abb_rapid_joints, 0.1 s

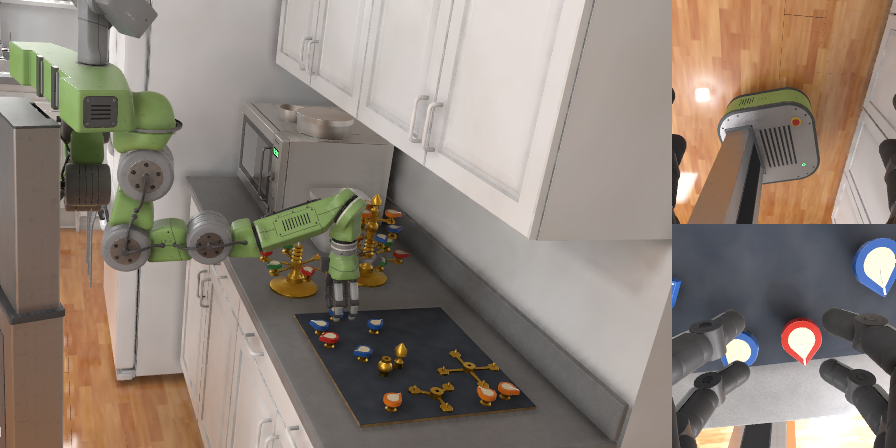R joints 23 -11 95 28 52 -137 140, 502 -372 99, 8 -2 -100, -37 -93 -1, 46, tips 18 -31 147, 18 31 147, -18 31 147, -18 -32 147. L joints 76 -39 91 60 122 145 -146, 164 532 35, 0 0 -100, 98 -21 0, 126, tips 18 74 147, 18 -74 147, -18 -74 147, -18 74 147. Torso joints 749. Base. Camera -496 -1610 893, 57 74 -35, 81 -57 13
T_ROB_R: MoveAbsJ [22.9,-11.4,95.3,28.2,52.1,-136.5,140.3], vmax, fine, tool0;
T_ROB_R: g_MoveTo 45.7;
T_ROB_R: Set_thumb [18.4,-30.9,146.8];
T_ROB_R: Set_index [18.4,30.9,146.6];
T_ROB_R: Set_middle [-18.4,31.4,146.5];
T_ROB_R: Set_ring [-18.4,-31.5,146.7];
T_ROB_L: MoveAbsJ [76.2,-39.4,91.1,59.7,122.3,145.0,-145.9], vmax, fine, tool0;
T_ROB_L: g_MoveTo 126.1;
T_ROB_L: Set_thumb [18.4,74.0,146.6];
T_ROB_L: Set_index [18.4,-74.1,146.5];
T_ROB_L: Set_middle [-18.4,-74.1,146.5];
T_ROB_L: Set_ring [-18.4,74.1,146.5];
Set_torso [748.9];
Set_base [0.0,0.0,0.0];

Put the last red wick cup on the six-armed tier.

T_ROB_R: MoveAbsJ [24.8,-7.1,93.3,20.9,49.6,-134.8,153.2], vmax, fine, tool0;
T_ROB_R: g_MoveTo 45.6;
T_ROB_R: Set_thumb [18.4,-30.4,146.7];
T_ROB_R: Set_index [18.4,30.9,146.8];
T_ROB_R: Set_middle [-18.4,31.3,146.5];
T_ROB_R: Set_ring [-18.4,-31.2,146.7];
